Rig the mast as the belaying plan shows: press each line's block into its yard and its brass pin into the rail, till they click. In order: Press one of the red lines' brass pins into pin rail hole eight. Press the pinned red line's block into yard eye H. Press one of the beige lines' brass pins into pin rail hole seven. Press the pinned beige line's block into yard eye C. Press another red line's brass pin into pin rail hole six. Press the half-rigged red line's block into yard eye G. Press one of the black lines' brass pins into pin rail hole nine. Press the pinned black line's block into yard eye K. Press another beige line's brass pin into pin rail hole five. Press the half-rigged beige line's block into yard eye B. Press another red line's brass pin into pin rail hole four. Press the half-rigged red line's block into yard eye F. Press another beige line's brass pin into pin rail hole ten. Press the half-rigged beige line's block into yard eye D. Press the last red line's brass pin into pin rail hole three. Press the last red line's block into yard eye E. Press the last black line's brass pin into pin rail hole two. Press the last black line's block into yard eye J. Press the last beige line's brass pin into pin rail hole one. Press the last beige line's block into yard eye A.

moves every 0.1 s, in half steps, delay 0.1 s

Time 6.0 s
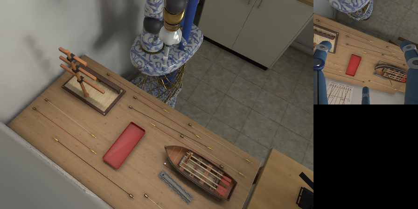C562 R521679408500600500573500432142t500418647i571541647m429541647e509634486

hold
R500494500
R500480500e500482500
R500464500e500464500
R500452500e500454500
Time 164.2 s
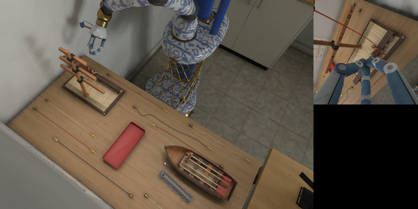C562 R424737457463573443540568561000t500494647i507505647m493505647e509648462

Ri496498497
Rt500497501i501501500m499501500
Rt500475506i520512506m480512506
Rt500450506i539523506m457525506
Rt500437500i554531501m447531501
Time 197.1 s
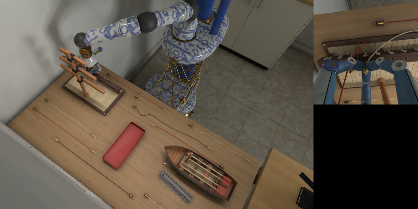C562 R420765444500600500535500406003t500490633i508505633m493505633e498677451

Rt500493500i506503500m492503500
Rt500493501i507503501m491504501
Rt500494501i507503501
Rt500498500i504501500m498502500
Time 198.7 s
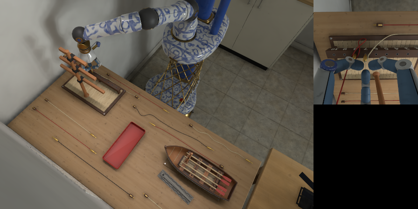C562 R420755444500600500544500410009t500488633i511506633m489506633e499672452

Rt500505500i495498500m505498500
Rt500505500i495498500m505498500
R500504500t500504500i495498500m504498500
R500514500502498500500t500503498i496498497m504497497
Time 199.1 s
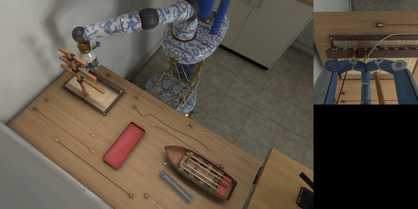C562 R420756444500600500544500410000t500493634i507504634m493504634e499673452

R500522500t500504497i495497496m505497496
R500524500
R500522500
R500522500t500507496i491495493m509494493
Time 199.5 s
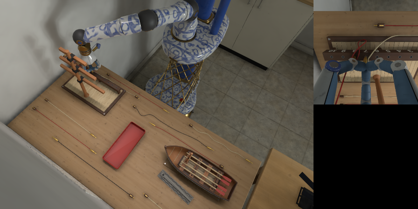C562 R420760444500600501544501410000t500494633i507504634m494504634e499675451

R500526500t500514489i481489482m519488482
R500530500t500521482i473485470m527484470
R500528502t500521481i473485469m527484469
R500532500t500520482i474484470m526484470
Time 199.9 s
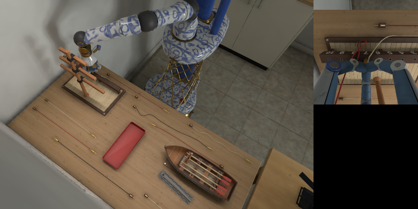C562 R420762444499600501545501410000t500495631i506504631m495504632e498676451

R500534500i474484471
R500534500t500520483m526484471
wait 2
R500532500t500518485i476485475m524485475
R500528500t500508493i486492488m513491488
R500520500t500496500i500500499m499499499
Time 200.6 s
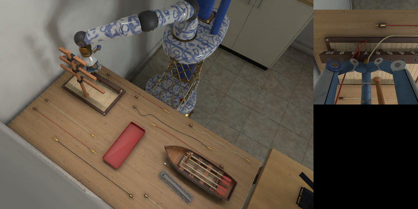C562 R420762444499600501545501410000t500495631i506504631m495504631e498676451

R500510500t500491502i506503502m493503502
R500494502t500490504m492504503e502502496
R500478502t500491505
R500464502t500496502
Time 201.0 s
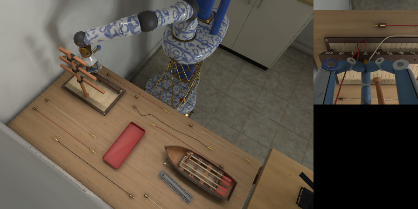C562 R420761444500600501544501410010t500486632i510506632m489506632e499675451

R504458506t500500499m499500500
R511460517t500502499
R520462529m501500500
R531464546
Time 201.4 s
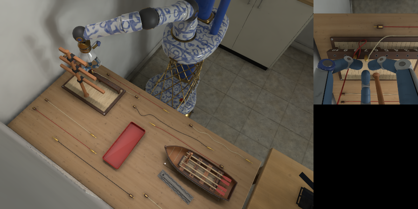C562 R422753447499600501544501410013t500485632i512507633m487507633e502668452

R538470558
R540476557e528456504
R536480554e526466502
R527486540e518474505
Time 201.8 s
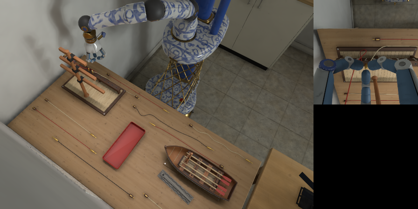C562 R430747458499600500544501410012t500486632i512507633m488507633e508658453

R518492527
R509496513
hold
hold
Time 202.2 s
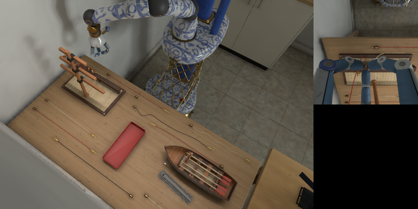C562 R433745463500600501544501410012t500486632i512507633m488507633e510656454

hold
R502500498
R509496487498502498500
R524486468496504494500e511476513
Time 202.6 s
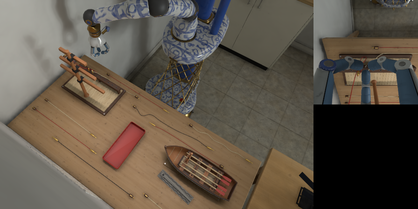C562 R433745463500600501544501410012t500486632i512507633m488507633e510656454

R542472445491506491500e520456527
R559452426487506489500e530438536
R576434409487506489500e541430545
R591414398487504491500e552422559
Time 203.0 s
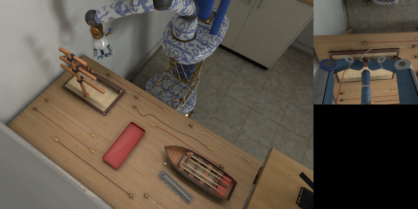C562 R443738450506600494540492409012t500486632i512507633m488507633e516643461

R601396397490500495500e561422568
R610376403490498501500e569422578
R617364414490496507500e574428585
R618360430491496513500e576440589
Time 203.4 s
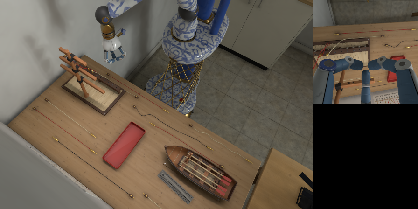C562 R465716429507599487540485410012t500486632i512507633m488507633e531627477

R615362444491496519500e576452589
R604374461491498523500e570466582
R588392474491500521500e561476572
R569416485491500519500
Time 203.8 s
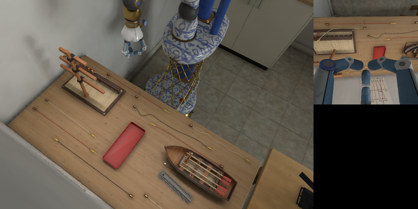C562 R487688418492598480544486411012t500486632i512507633m488507633e545619494

R547444491493500513500
R526470496496498506500
R508490499
R500498500500500500500
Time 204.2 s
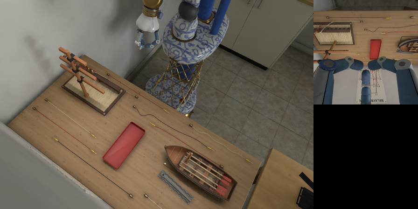C562 R496678416484596476546486412012t500486632i512507633m488507633e550618499

hold
R500500500
Rt500498501i502501501m499500501
Rt500487509i512507509m489506509
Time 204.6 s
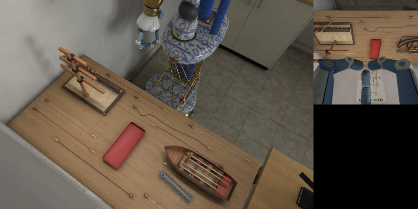C562 R495678416484596476545486412012t500486633i512507633m488507633e550618499

Rt500466516i532519517m468518517
Rt500447514i546527514m453527514
Rt500449504i543525504m456525504
Rt500466498i530517497m470517497
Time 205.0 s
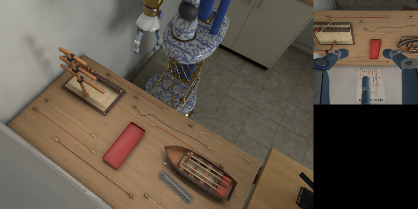C562 R495678416484596476545486412115t500433650i556532650m444533650e550618499

Rt500485497
hold
hold
R500504500498502498500t500507500i497498500m503498500
R498508500498506496500t500513500i492495500m508495500
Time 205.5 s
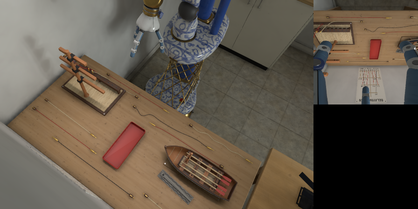C562 R495678416484596476545486412142t500419647i570541647m430541647e550618499

R496516500498512494500i490495499m509495499
R494522500497518490500t500508499i491495499m508495499
R494528500495524488500t500505499i491495499m509495499
R492532501495526486500t500505500i490494500m510494500
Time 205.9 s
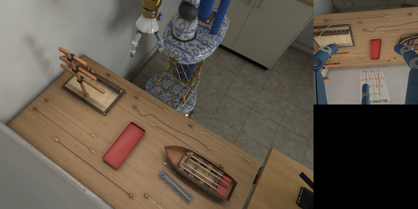C562 R495682416487596476535481408119t500433647i558534647m441534647e549618498

R492534503495528484500t500505500i489494500m510494500
R492534501495528484500t500506500i489493500m511494500
R492534501497528486500t500507500i489494500m510494500
R492534503497528484500t500508500i489494500m511494500
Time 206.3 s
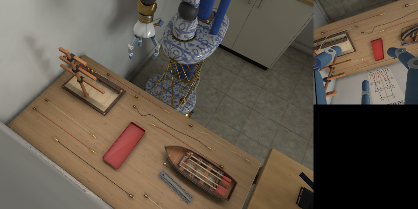C562 R493689416492596474514475404095t500440647i546526646m454527647e547619496

R492534501497528484500t500508500i489494500m511494500
R492534501497528484500t500509500i490494500m510494500
R494534500497528484500t500509500i490494500m510494500
R492534501497528484500t500510500i490494500m511494500
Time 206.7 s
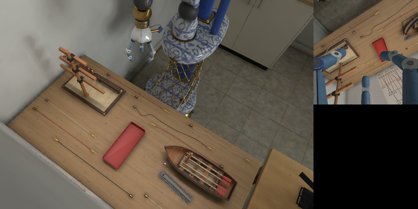C562 R492696416498596474491473404069t500451647i533519646m466520647e545619494

R492534503499528486500t500512500i490494500m511494500
R492536503499528484500t500512500i490494500m511494500
R492534501499528484500t500512500i496497500m505497500
R492534501501528484500t500512500i496497500m505497500
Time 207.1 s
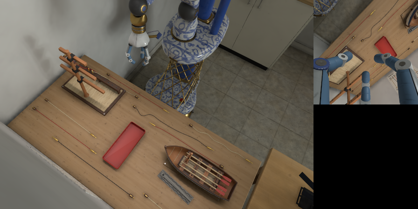C562 R491703417503596472471474408044t500463647i523513647m477513647e542620491

R492534501501528484500t500512500
R492536503501528484500t500508497i487493495m513493495
R492534503501528484500t500502500i499500500m501500500
R492534501501528484500t500504499i496498498m504498498
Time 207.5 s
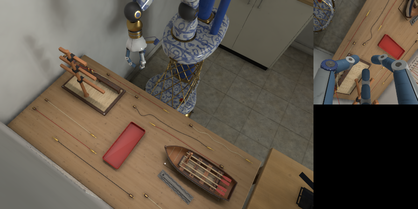C562 R489711417509596472447481417020t500478645i514508645m486508645e538622487

R492534501501528486500t500513495i488493493m512493493
R494534500503526486500t500499500i502501501m497501501
R494528500501524486500t500496502i507504503m493504503
R494524500501520488500
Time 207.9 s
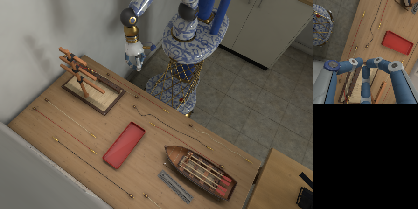C562 R488719417514595471430489429013t500482644i511506643m489506644e534624483

R496518502501516492500i505503502m495503502
R498512500502510494500
R498506500
hold
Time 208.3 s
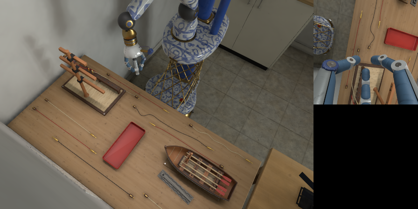C562 R487722417516594470423494437026t500479646i518510646m482510647e532625482

hold
hold
R500502500500504498500
R498508500502506496500
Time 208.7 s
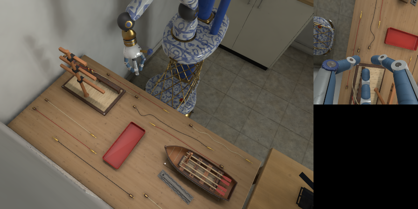C562 R487722417517594470422494437026t500479646i518510646m482511647e532625482

R496516500502512494500
R496522500503516490500
R494526500503522488500
R492530501503524486500
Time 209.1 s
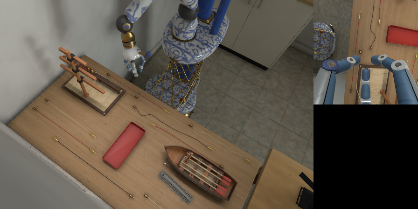C562 R486727417519593470415501447026t500479646i518510646m482511647e529627479

R492534501505526484500
R492534501505526484500
R494534500505526484500
R494534502507526484500
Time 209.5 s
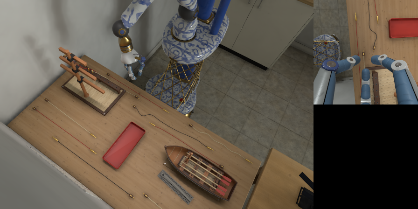C562 R485734417525592469408513464026t500479646i518510646m482511647e524630475

R492534503507526484500
R492534501507526484500
R492534501507526484500
R492534501507526484500
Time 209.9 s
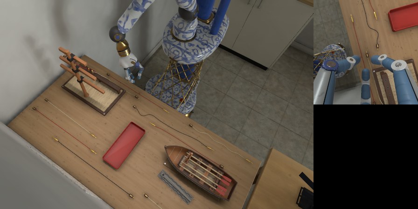C562 R483741417530590469405526483026t500479646i518510646m482511647e519635471

R492534501509526483500
R492534503509526483500
R492534501509524483500
R492534501509524483500
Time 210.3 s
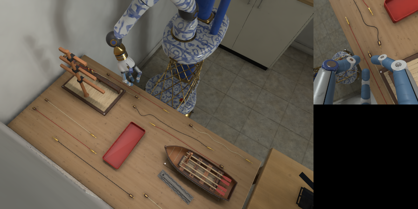C562 R482748418535588469408538503026t500479646i518510646m482511647e514640467

R492534501509526483500
R492534503511526485500
R494534502511524485500
R494534500511524483500
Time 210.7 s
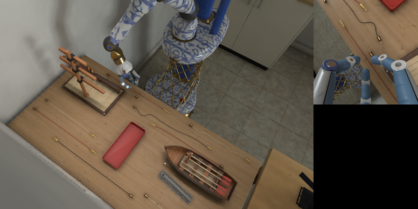C562 R480756418540586469415547523026t500479646i518510646m482511647e509646464

R492534501511524483500
R492532501511524483500
R494528500509520485500
R494524502507516489500
